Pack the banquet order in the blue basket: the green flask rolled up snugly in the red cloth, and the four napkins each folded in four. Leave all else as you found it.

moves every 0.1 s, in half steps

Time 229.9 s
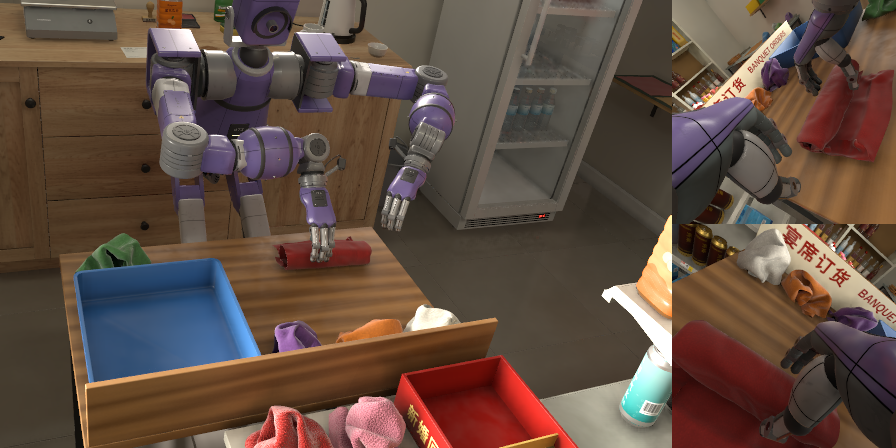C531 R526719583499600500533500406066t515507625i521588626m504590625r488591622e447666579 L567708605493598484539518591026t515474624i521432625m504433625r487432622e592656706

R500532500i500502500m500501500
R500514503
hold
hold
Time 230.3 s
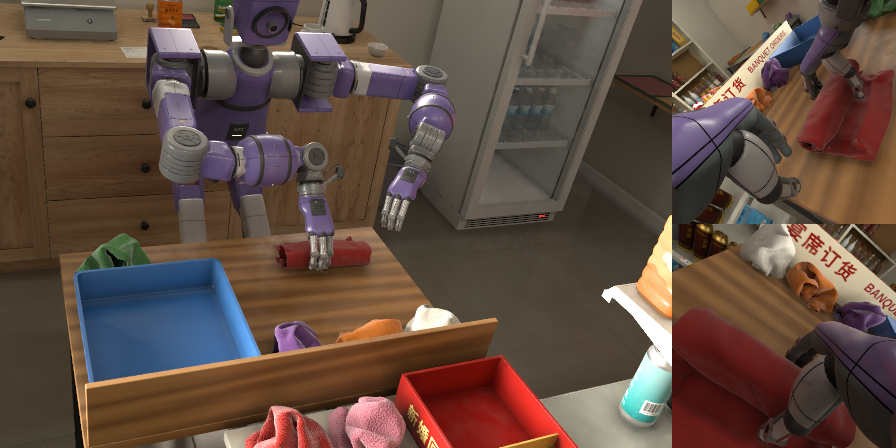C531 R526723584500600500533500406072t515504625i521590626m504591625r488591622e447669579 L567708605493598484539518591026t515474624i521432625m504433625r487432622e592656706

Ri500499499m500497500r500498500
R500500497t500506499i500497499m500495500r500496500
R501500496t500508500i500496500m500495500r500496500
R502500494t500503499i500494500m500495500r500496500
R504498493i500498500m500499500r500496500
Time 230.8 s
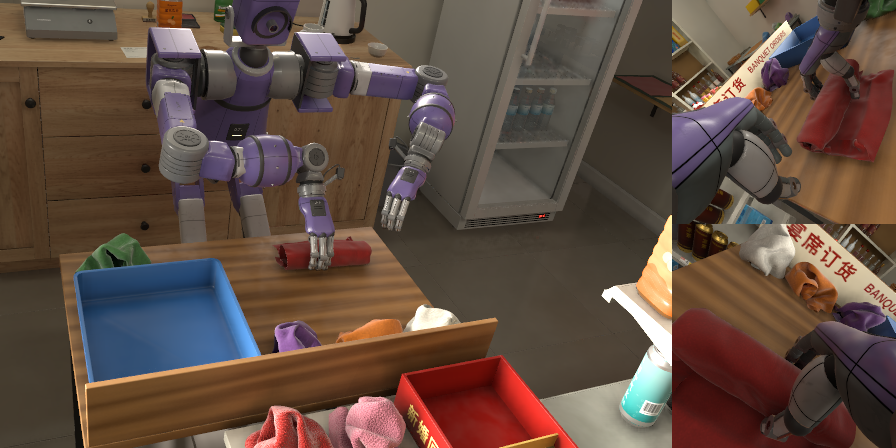C531 R526723583500600500533500406060t515510624i521585625m504585625r488586622e447669579 L567708605493598484539518591026t515474624i521432625m504433625r487432622e592656706

R504498490t500505500i500496500m500498500r500493500
R504500483t500503500i500498500m500498500r500498500
R507500477t500506500i500496500r500496500
R509500471t500501500i500499500r500502500
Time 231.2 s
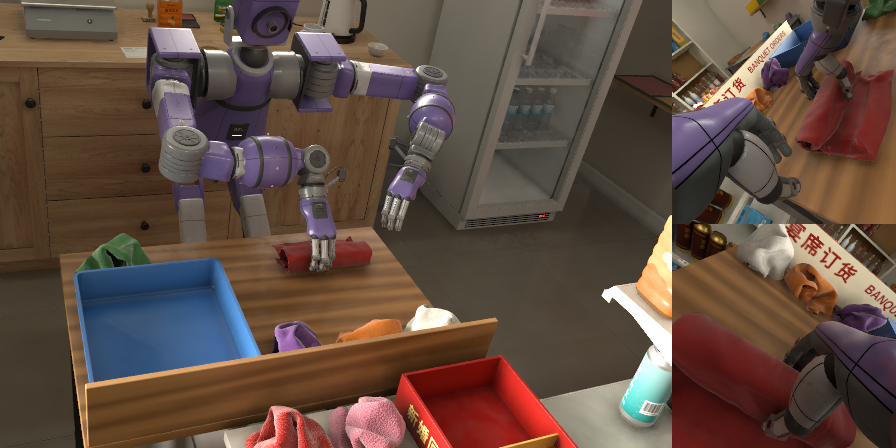C531 R527723580500600500533500406056t515511624i521582625m504583625r488581622e447668579 L567708605493598484539518591026t515474624i521432625m504433625r487432622e592656706

R512500465
R513500461i500501500
R515500458t500501500
R517500453e506490500
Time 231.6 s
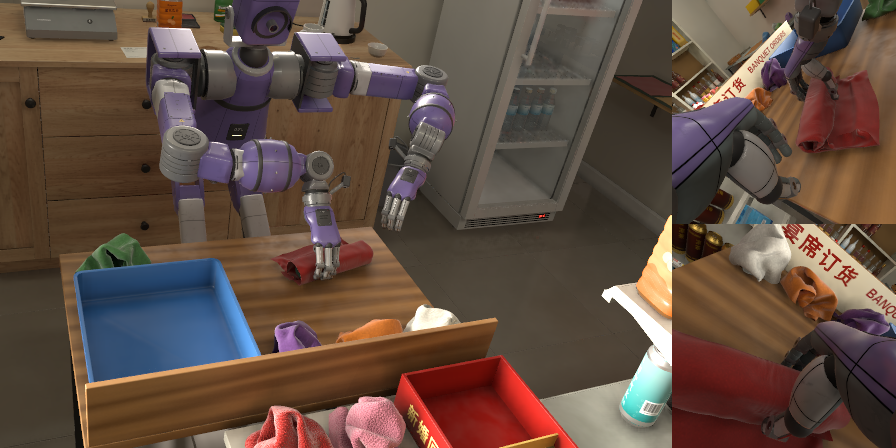C531 R530723572500600500533500406057t515509624i521582625m504583625r488583622e447668579 L567708605493598484539518591026t515474624i521432625m504433625r487432622e592656706

R515500455t500503500
R511500469
R505502488
Rt501504500
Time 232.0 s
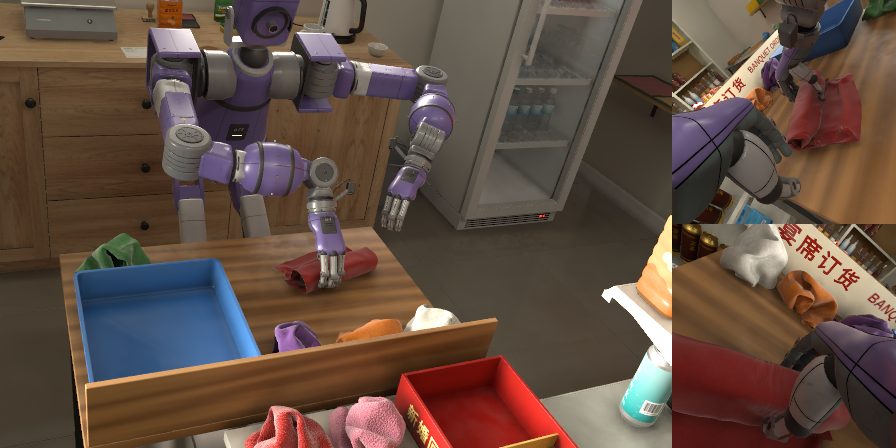C531 R532723566500600500533500406057t514509624i521582625m504583625r488584622e449667579 L567708605493598484539518591026t515474624i521432625m504433625r487432622e592656706

hold
Rr499499500
Rt501505500
Rt501505501r500498499
hold
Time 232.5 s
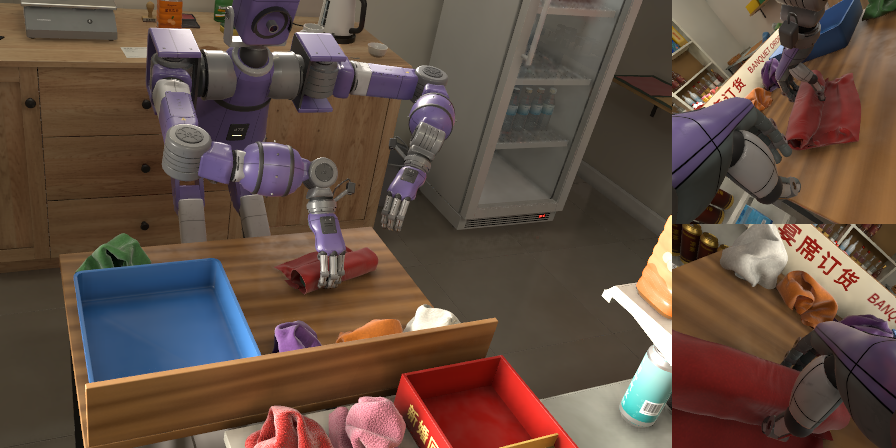C531 R532723566500600500533500406056t515510624i521582625m504583625r487584622e448667579 L567708605493598484539518591026t515474624i521432625m504433625r487432622e592656706

Rt501505500
Rt501502500
Rt501506499i500496500m500498500r500494500
Rt501511499i500493500m500496500r500493500
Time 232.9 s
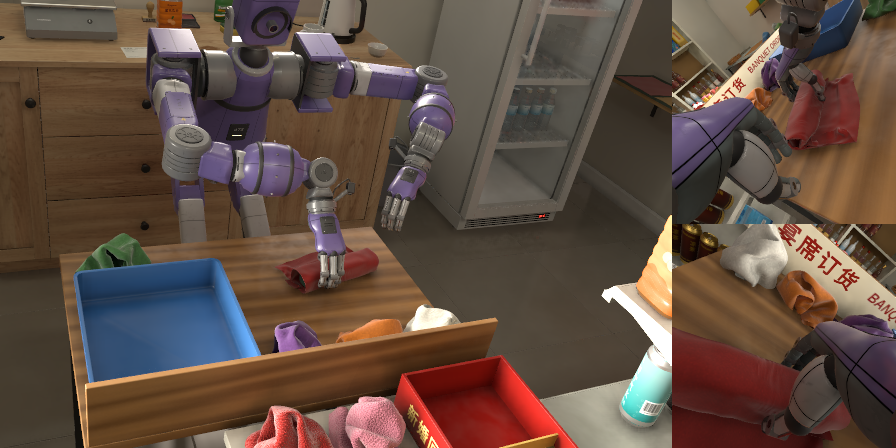C531 R532723566500600500533500406056t515511625i521581625m504582625r488583621e448667579 L567708605493598484539518591026t515474624i521432625m504433625r487432622e592656706

R502498501500496500500t501508499i500496500m500498500r500496501
R503494508500488500500t500499500i500505500m500505500r500503501
R505492512500482500500t500490500i500513500m500510500r500510500
R507490514500478500500t499488500i500513500m500510500r500511499
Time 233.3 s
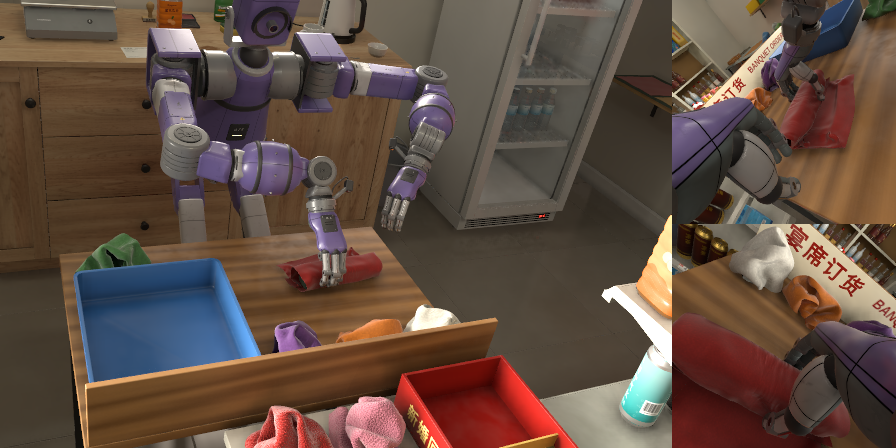C531 R532722567500600500540500408058t515511624i521583625m504585625r487585622e447667579 L567708605493598484539518591026t515474624i521432625m504433625r487432622e592656706

R507490514500478500500t500491500i500508500
R505492512500480500500
R505492512500480500500
R505492512500480500500
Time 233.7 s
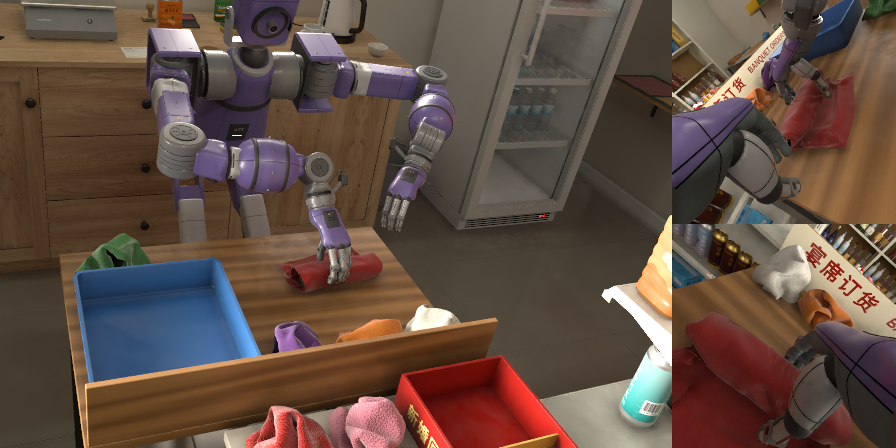C531 R534721570500600500553500415074t515502624i521591625m504591625r487592621e446666578 L567708605493598484539518591026t515474624i521432625m504433625r487432622e592656706

R501494511501486498500
R496496510
R492492512500498500500e494490498
R490486515e493484496
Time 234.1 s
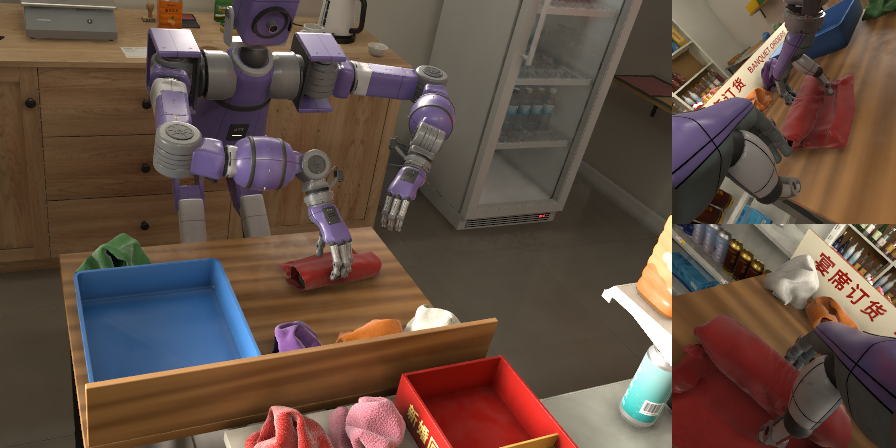C531 R533719572500600500559500419074t515502624i521593625m504591625r487592621e444665578 L567708605493598484539518591026t515474624i521432625m504433625r487432622e592656706

R487482518i501498500
R487482518
R486482519
R484484521i500498501
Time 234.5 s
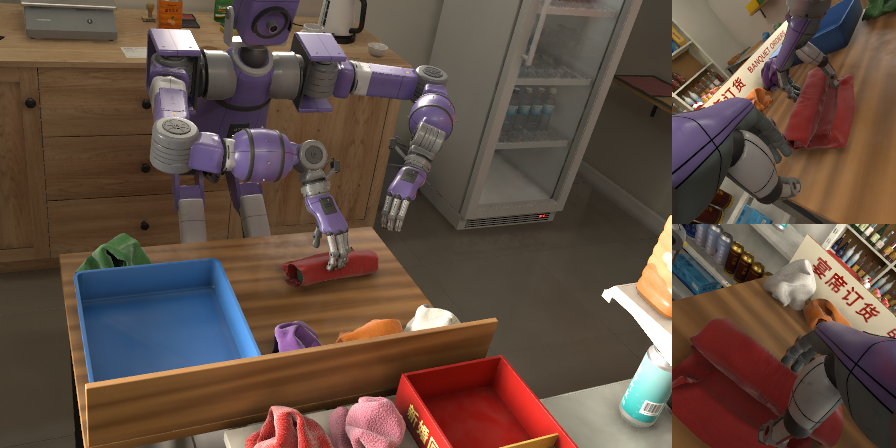C531 R531715576500600500559500419074t515502624i522592625m504591625r487592621e442663577 L567708605493598484539518591026t515474624i521432625m504433625r487432622e592656706

R484486521
R486488519
R486492519i499498500
R484496521
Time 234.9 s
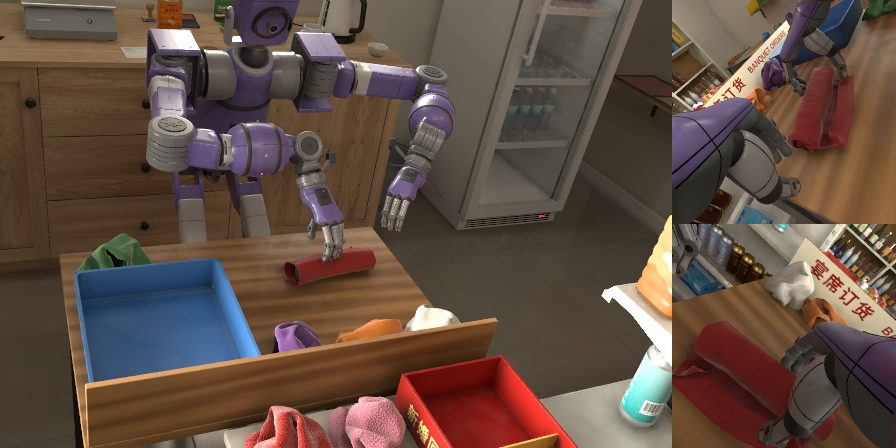C531 R528713580500600500559500419074t515502624i521592626m504591625r487592621e440662577 L567708605493598484539518591026t515474624i521432625m504433625r487432622e592656706

R483496522i499498500
R482498524i500497500
R483502525
R483504525e496498499
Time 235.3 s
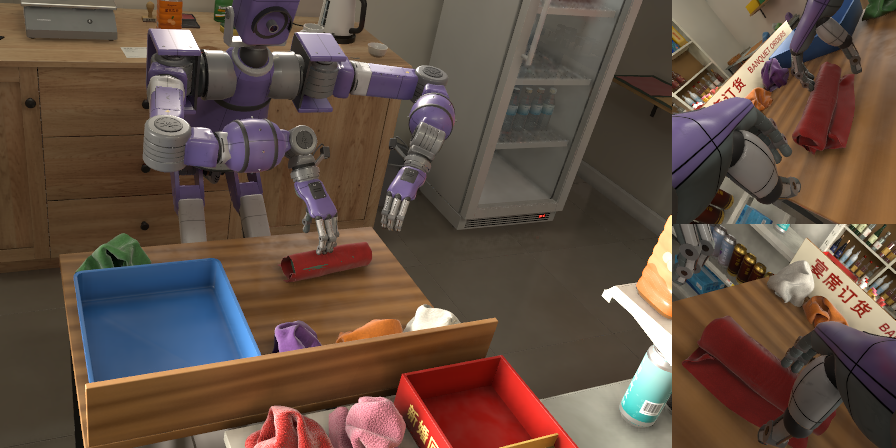C531 R524712585500600500559500419073t515502624i521590626m504591625r487592621e439662576 L567708605493598484539518591026t515474624i521432625m504433625r487432622e592656706

R485504524i500501500e496496499
R484506521i500502500
R488506514
R495502506
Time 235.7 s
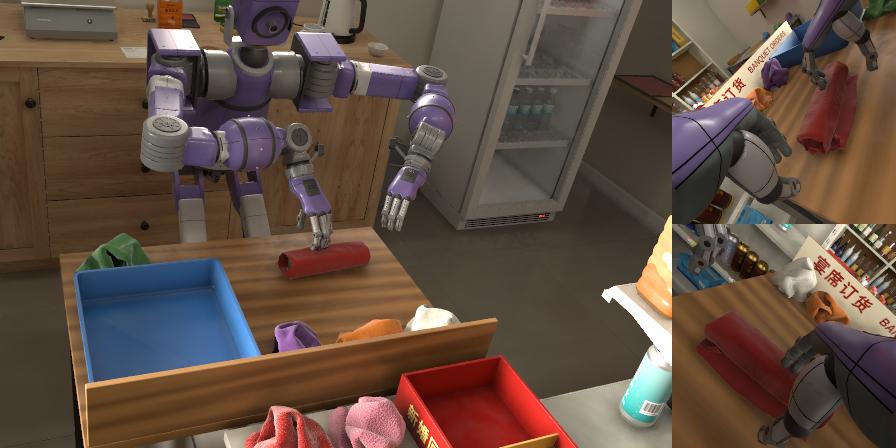C531 R521714589500600500559500419074t515502624i521591626m504591625r487592621e438662576 L567708605493598484539518591026t515474624i521432625m504433625r487432622e592656706

hold
hold
hold
hold
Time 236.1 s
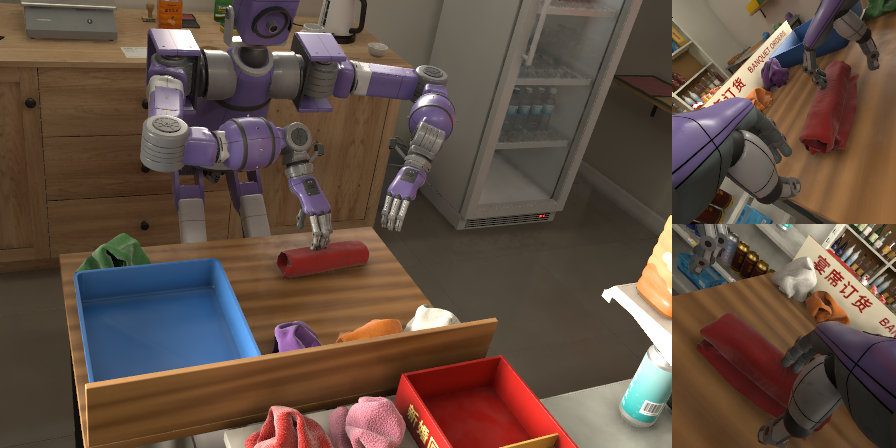C531 R521713589500600500559500419074t515502624i521591626m504591625r487592621e438662576 L567708605493598484539518591026t515474624i521432625m504433625r487432622e592656706

hold
hold
hold
hold
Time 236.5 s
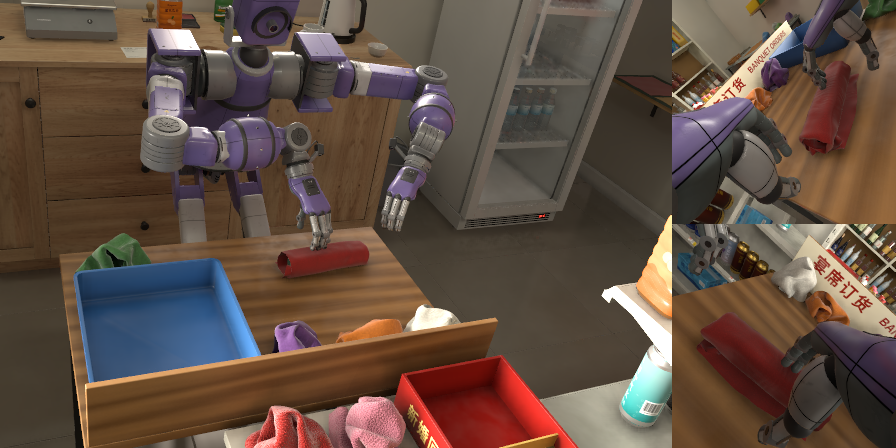C531 R521713589500600500559500419074t515502624i521591626m504591625r487592621e438662576 L567708605493598484539518591026t515474624i521432625m504433625r487432622e592656706

hold
hold
hold
R505494494500504500500t500502500r500498500
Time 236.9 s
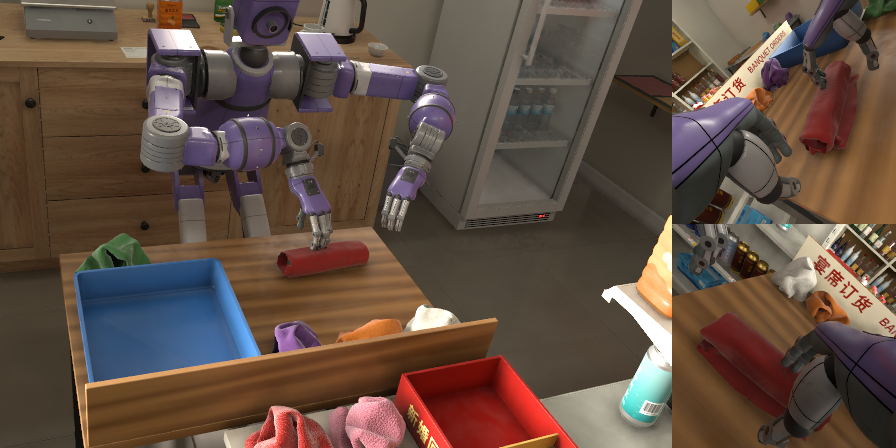C531 R521713589500600500559500419074t515502624i521591626m504591625r487592621e438662576 L567708605493598484539518591026t515474624i521432625m504433625r487432622e592656706

R513488488500508500500t500507500i500498500m500498500
R524492481500512500500t500502500i500499500
R532502478500514500500t500505500i500498500m500498500
R535506475500516500500t500498500i500499500
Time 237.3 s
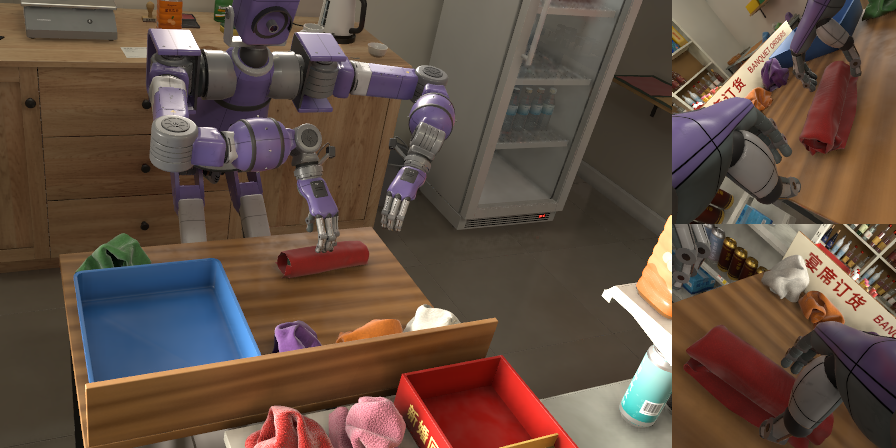C531 R526712585500600500551500414067t515507624i521589626m504589625r487590621e442662577 L567708605493598484539518591026t515474624i521432625m504433625r487432622e592656706

R537508476500516500500
R524516484
R509524492
R500528497e502508501
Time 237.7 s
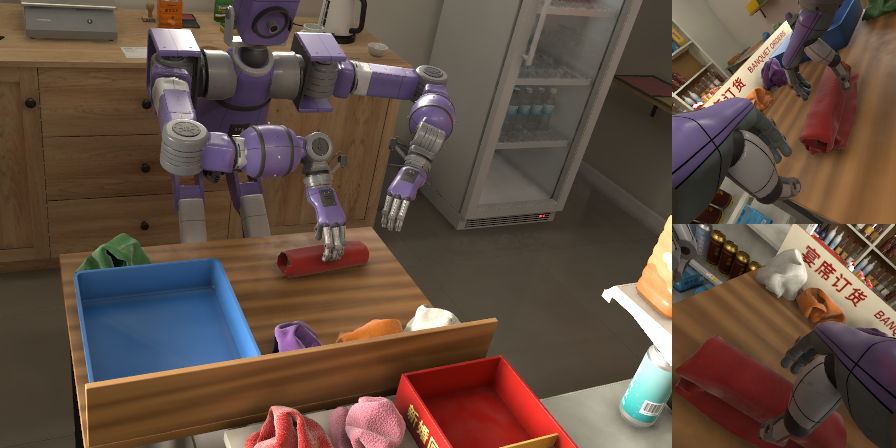C531 R530716582500600500546500411069t515505624i521589626m504589625r487590621e447664578 L567708605493598484539518591026t515474624i521432625m504433625r487432622e592656706

R498526499
R498518506
R494510513
R491498516
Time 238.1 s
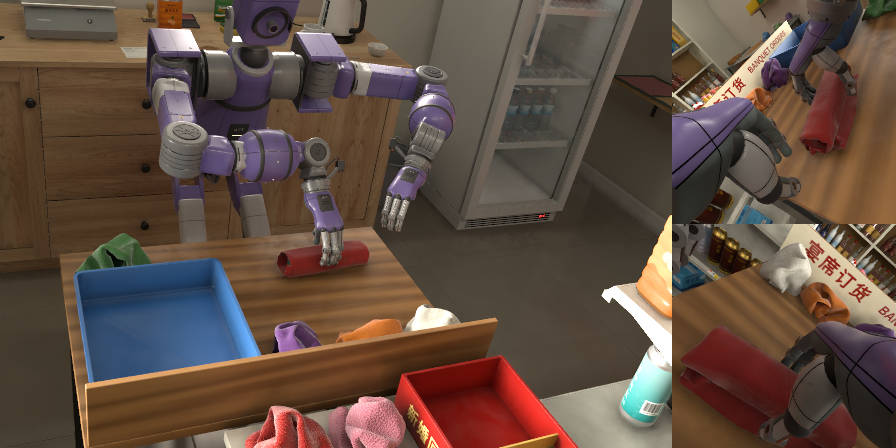C531 R530719584500600500546500411069t515505624i521589626m504589625r487590621e447665579 L567708605493598484539518591026t515474624i521432625m504433625r487432622e592656706

R491486516
R490480518
R490480521
R489482522
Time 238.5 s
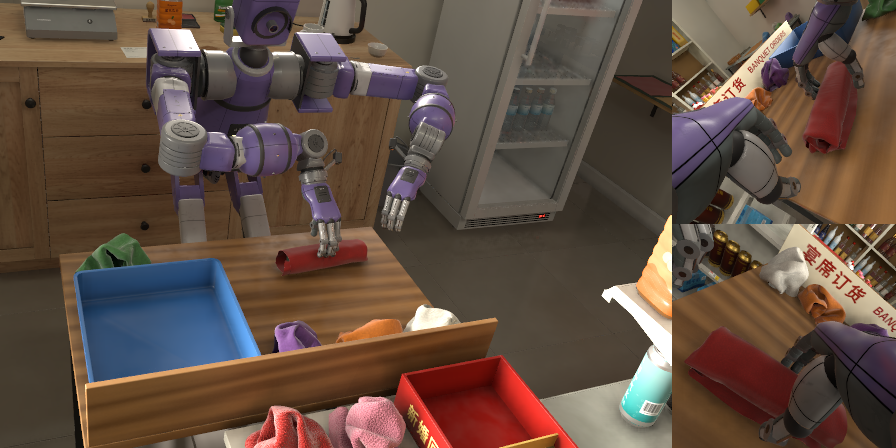C531 R528716587500600500546500411069t515505624i521589626m504590625r487590621e446664578 L567708605493598484539518591026t515474624i521432625m504433625r487432622e592656706

R487484524
R487488524
R489492522
R489494522
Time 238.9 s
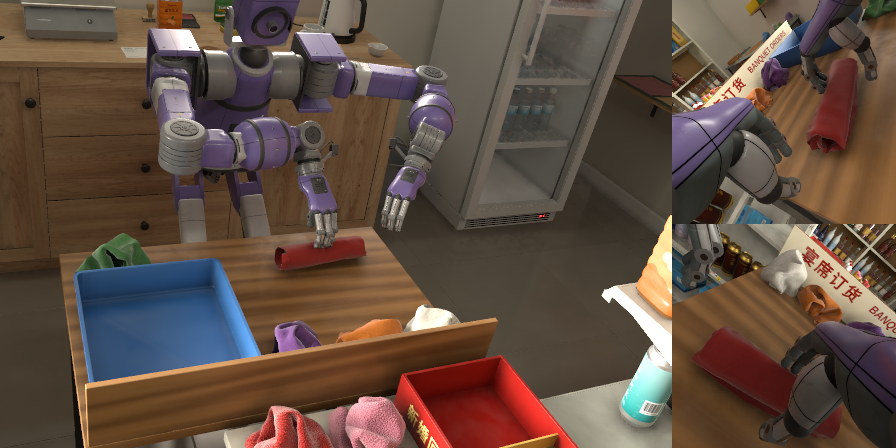C531 R525713592500600500546500411070t515505624i521590626m504590625r487590621e446663578 L567708605493598484539518591026t515474624i521432625m504433625r487432622e592656706

R489494522e503492500
R487496524
R488498526
R486502528
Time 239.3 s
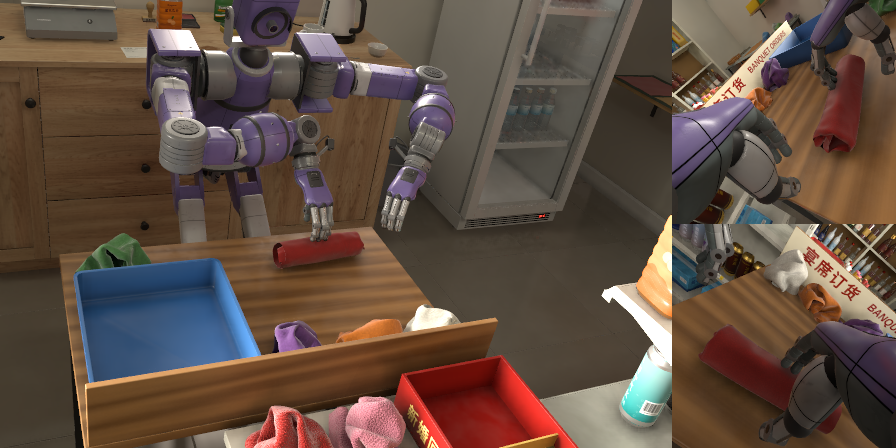C531 R523712597500600500546500411069t515505624i521589626m504589625r487590621e447663578 L567708605493598484539518591026t515474624i521432625m504433625r487432622e592657706

R486504528
R486506525
R487506521
R494504513
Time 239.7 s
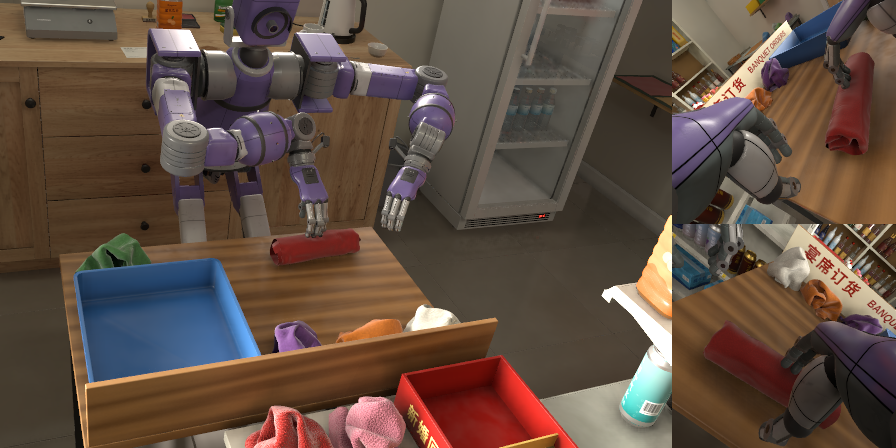C531 R520714602500600500546500411069t515505624i521589626m504589625r487590621e447664579 L567708605493598484539518591026t515474624i521432625m504433625r487432622e592657706

hold
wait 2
Rm500501500
hold
R501496496
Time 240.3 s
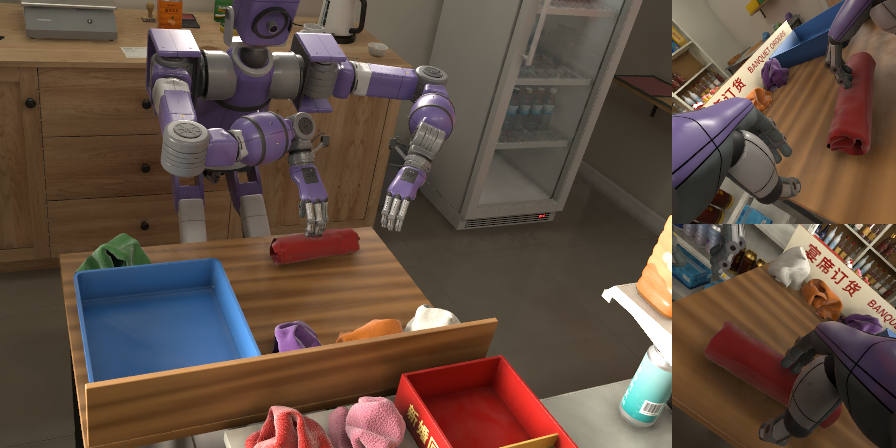C531 R520714602500600500546500411069t515505624i521589626m504589625r487590621e448665579 L567708605493598484539518591026t515474624i521432625m504433625r487432622e592657706

R504488490
R509488474
R517494456e488486495
R519506450
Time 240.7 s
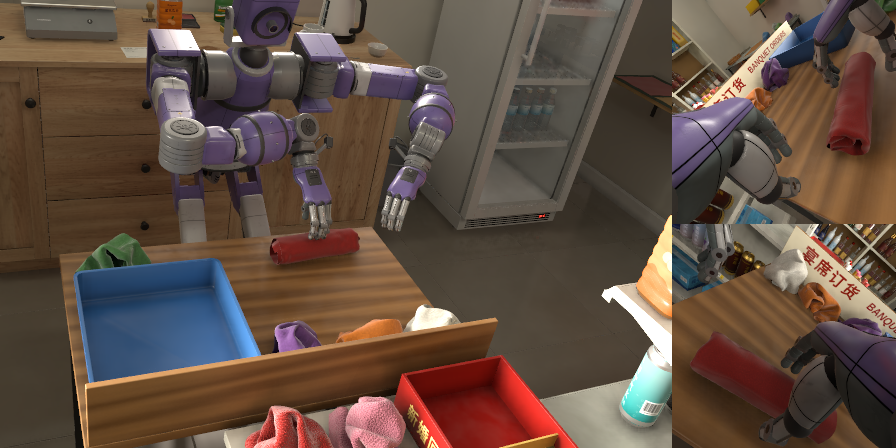C531 R522712596500600500546500411069t515505624i521589626m504590625r487590621e446663578 L567708605493598484539518591026t515474624i521432625m504433625r487432622e592657706

R515518465
R507532482
R502540494
R501542498
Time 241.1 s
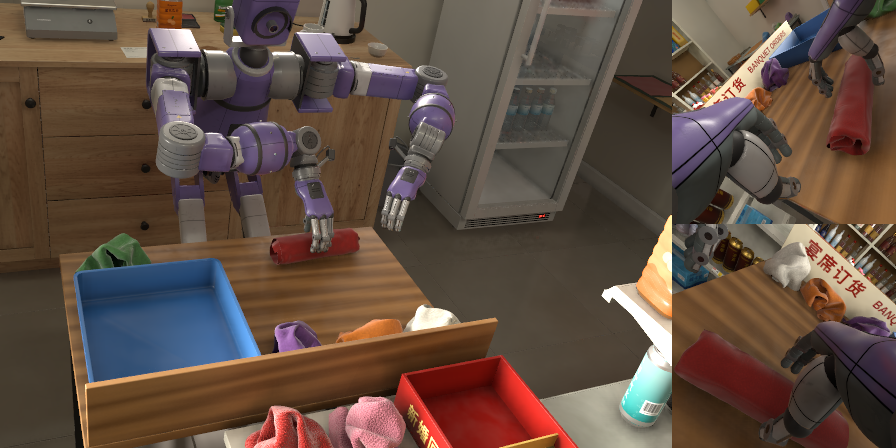C531 R524719593500600500546501411069t515505624i521589626m504590625r487590621e445665578 L567708605493598484539518591026t515474624i521432625m504433625r487432622e592656706

R500538500
R500530500
R500526500e499508502
R500518500
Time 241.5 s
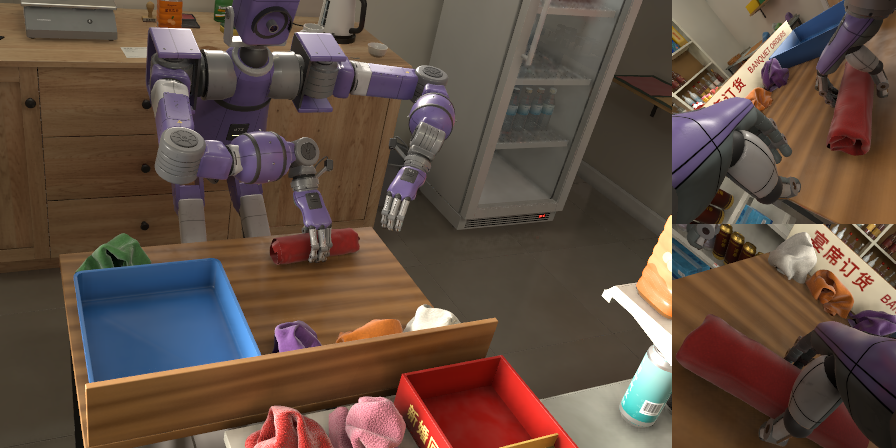C531 R524725592500600500546500411069t515505624i521589626m504590625r487590621e445669579 L567708605493598484539518591026t515474624i521432625m504433625r487432622e592656706

R500508500
hold
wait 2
Rt500505500i500496500m500495500r500494500
hold
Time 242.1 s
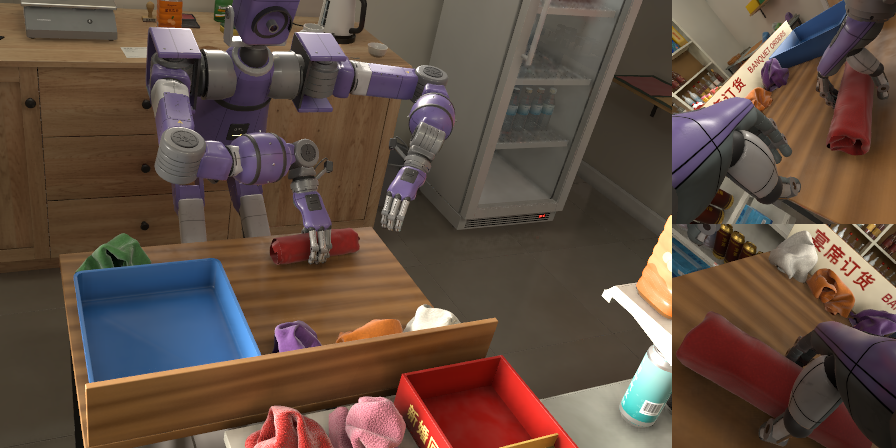C531 R524725592500600500546500411068t515505624i521588626m504589625r487589621e445669579 L567708605493598484539518591026t515474624i521432625m504433625r487432622e592656706

Rt500505500i500496500m500495500r500494500
Rt500504500i500496500m500495500r500495500
Rt500504500i500496500m500495500r500495500
Rt500504500i500496500m500495500r500495500
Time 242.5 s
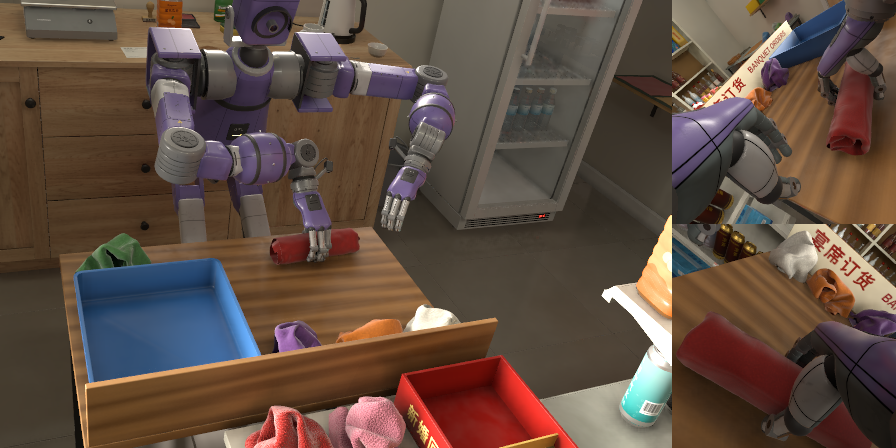C531 R524725592500600500546500411055t515511624i521582626m504582625r487581621e445669579 L567708605493598484539518591026t515474624i521432625m504433625r487432622e592656706

Rt500504500i500495500m500495500r500495500
Rt500504500i500495500m500495500r500495500
Rt500504500i500495500m500495500r500495500
Rt500504500i500495500m500495500r500495500
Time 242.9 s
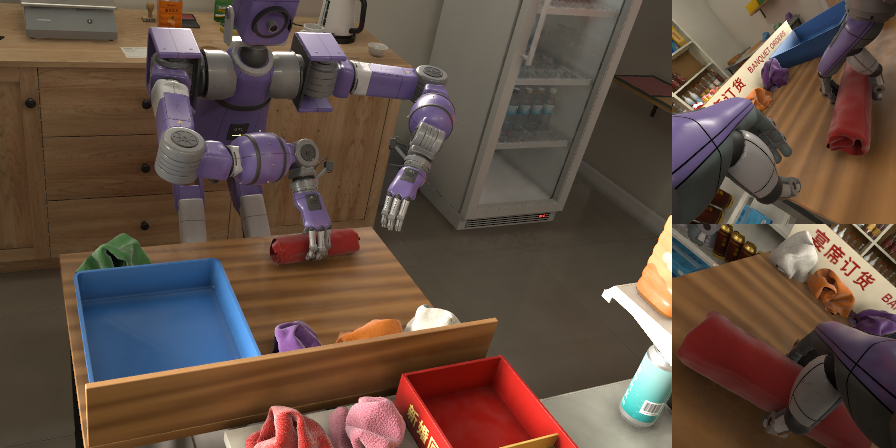C531 R524725593500600500546500411047t515514625i521577626m504576625r487576621e445669579 L567708605493598484539518591026t515474624i521432625m504433625r487432622e592656706

Rt500505500i500494500m500495500
Rt500501500i500494500m500494500r500495500
Ri500494500r500495500
Ri500493499m500493499r500495500
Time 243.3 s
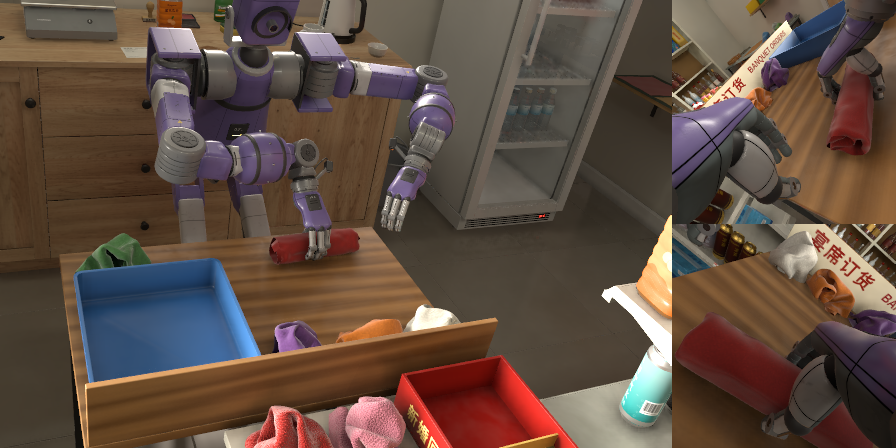C531 R524725592500600500546500411046t516511625i521572626m504572626r487572622e445669579 L567708605493598484539518591026t515474624i521432625m504433625r487432622e592656706

Rt499502499i500492499m500493499r500495500
Rr500494500
Rt499503500i500493500m500494500r500494500
Ri500494499m500494499r500494500
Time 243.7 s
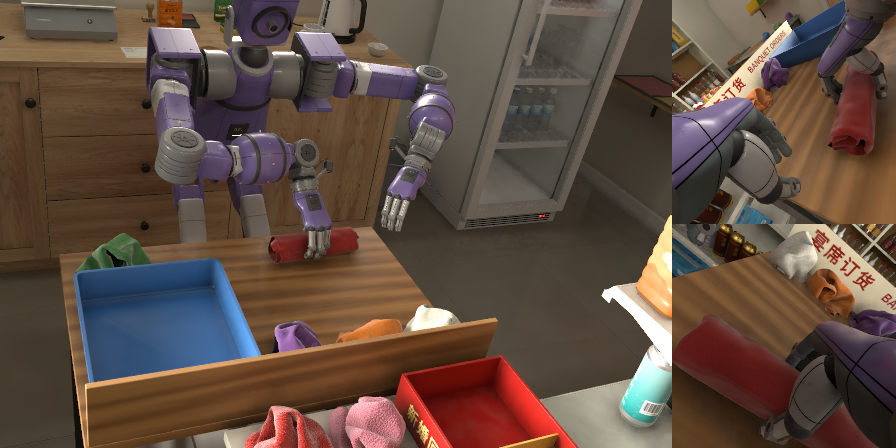C531 R524725592500600500546500411046t515506624i521568626m504568626r487567622e445669579 L567708605493598484539518591026t515474624i521432625m504433625r487432622e592656706

Rt500504500i500493499m500493499r501493499
Rt500504500i500492499m500493499r501493499
Rt500504500m500493499r500493499
Ri500498499m500493499r500493499
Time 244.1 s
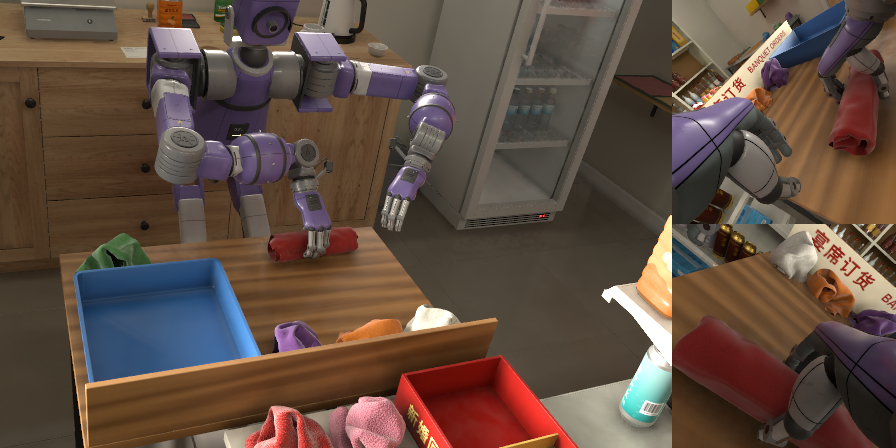C531 R524725592500600500546500411046t516502624i521564626m504564626r487563622e445669579 L567708605493598484539518591026t515474624i521432625m504433625r487432622e592656706

Rt499512500i500493498m500496498
Rt500530497i499485495m501492496
Rt502546491i499476491m501488494r501492497
Rt502551489i499474489m501486494r501491497
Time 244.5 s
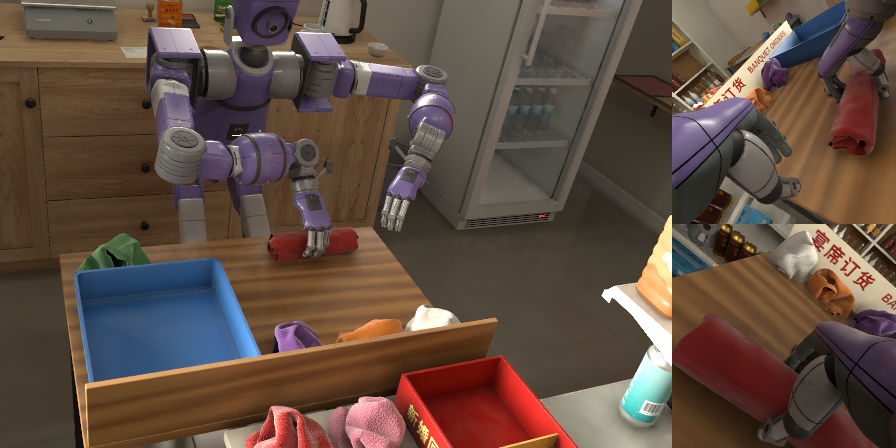C531 R524725593500600500547500411045t517503624i521564626m504563626r487562623e445669579 L567708605493598484539518591026t515474624i521432625m504433625r487432622e592656706

Rt502551488
Ri499473489
Rt502552487i498471488m500483493
hold
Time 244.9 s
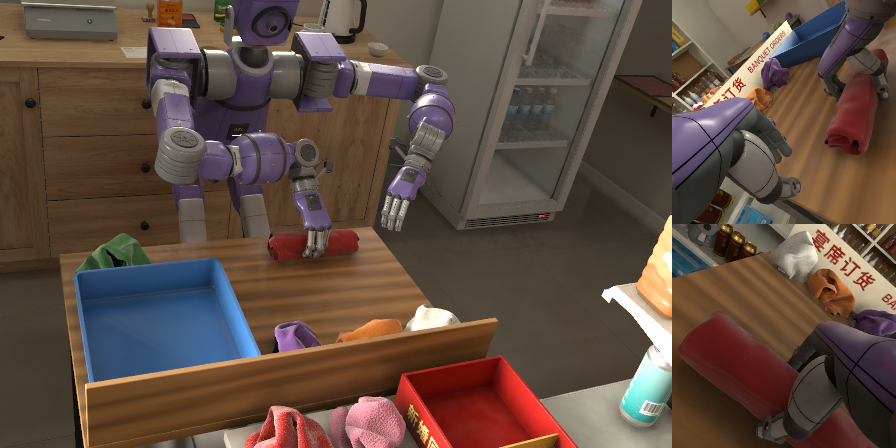C531 R524725593500600500547500412044t518504624i517565626m504564626r487561623e445669579 L567708605493598484539518591026t515474624i521432625m504433625r487432622e592656706

Rt501552486i502469488m501482493
Rt500553486i497469487m502482493
Rm502481492
Rt500554485i499467486
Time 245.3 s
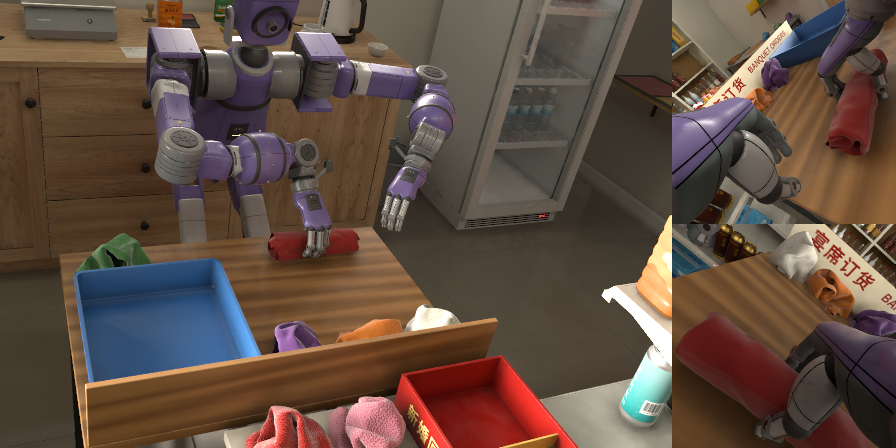C531 R524725592500600500546500411044t520504624i522564627m504563627r487562623e445669579 L567708605493598484539518591026t515474624i521432625m504433625r487432622e592656706

Rm501480491
hold
hold
Ri499467486
R500496500
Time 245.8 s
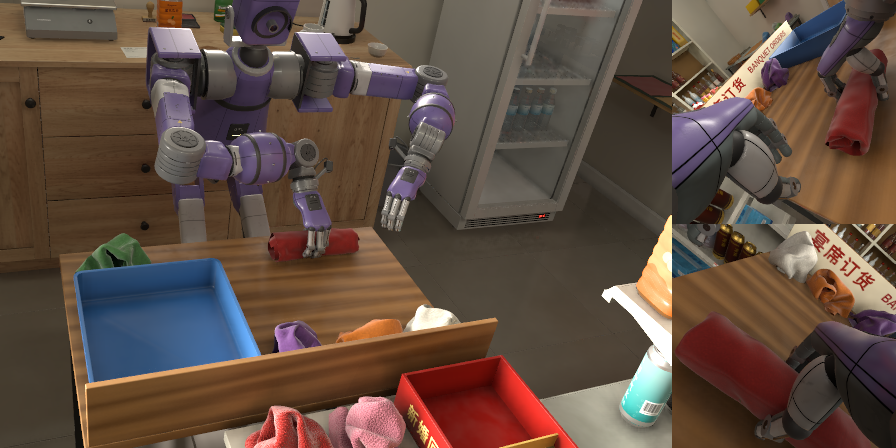C531 R524725592500600500546500411044t520504624i521564627m505563627r487561623e445669579 L567708605493598484539518591026t515474624i521432625m504433625r487432622e592656706

R500492500
R500488500
R500486500i498466485m500479491 L500500500
R500484500
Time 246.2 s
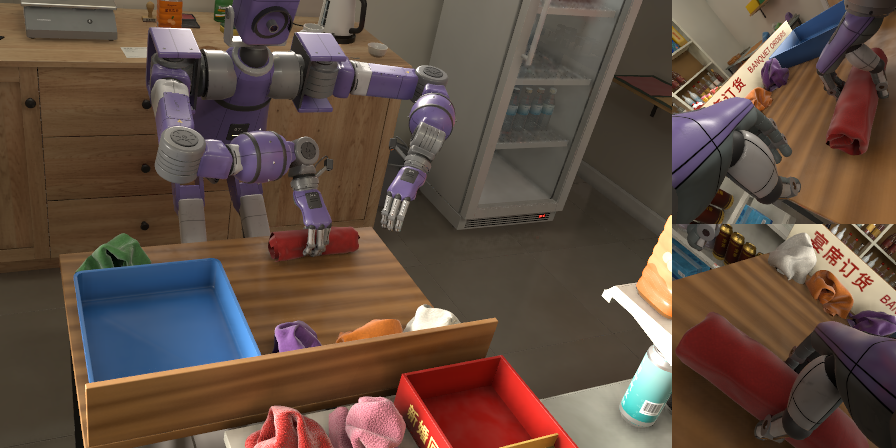C531 R524724593500600500546500411045t520504624i521564627m505563627r487561623e445669579 L567708605493598484539518591026t515474624i521432625m504433625r487432622e592656706

R500484500t500555484
R501484498t500556484i498466485m500478491
R500482500
R500486500i498465485m499478490
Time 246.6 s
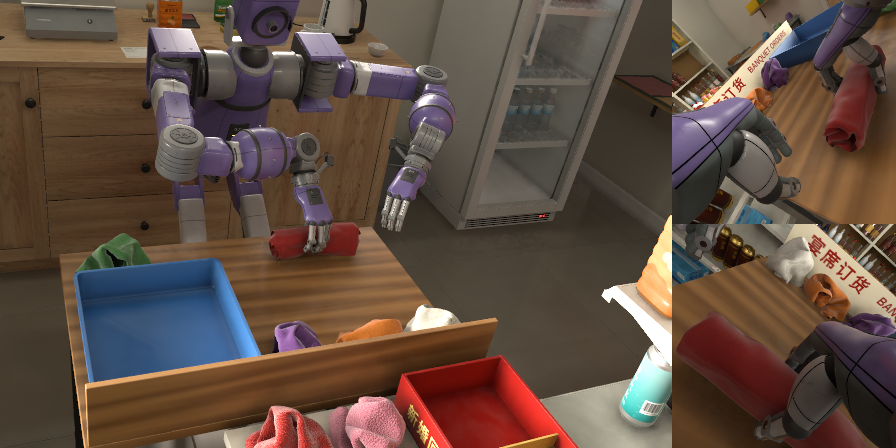C531 R524721592500600500546500411045t519504624i521564627m507563628r487561623e445667579 L567708605493598484539518591026t515474624i521432625m504433625r487432622e592656706

R500492500500498500500m498477490
Rt501557484r501491496
Ri498464484
Rt500558483m503477489
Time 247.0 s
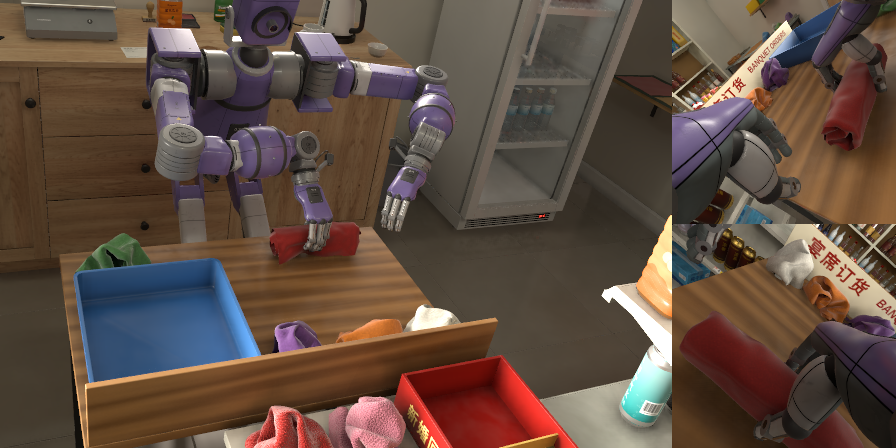C531 R524720592500600500547500412044t521503624i521564628m502562628r487560622e445667578 L567708605493598484539518591026t515474624i521432625m504433625r487432622e592656706

Rt500558483i498464484 L500500500
hold
hold
Ri496462483m500477489r501494498
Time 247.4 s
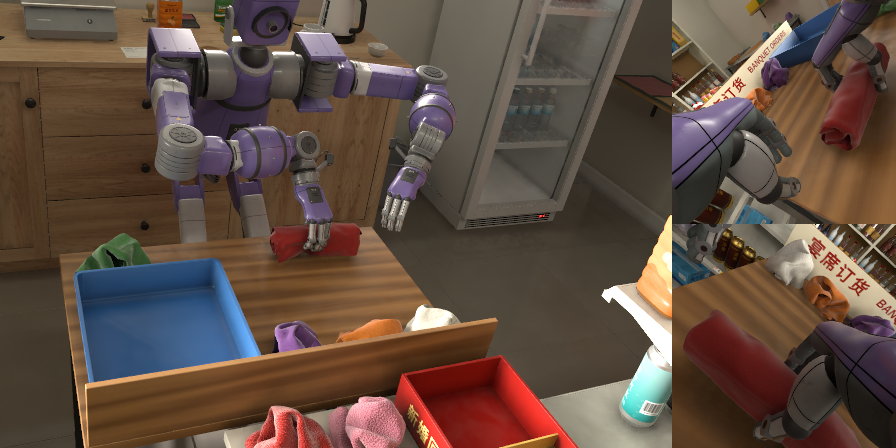C531 R524720592500600500547500412045t520503624i522564628m505562629r487559622e445667578 L567708605493598484539518591026t515474624i521432625m504433625r487432622e592656706

Rt500559482
Rm501477489
Rt500560482m502477489
Ri497461483
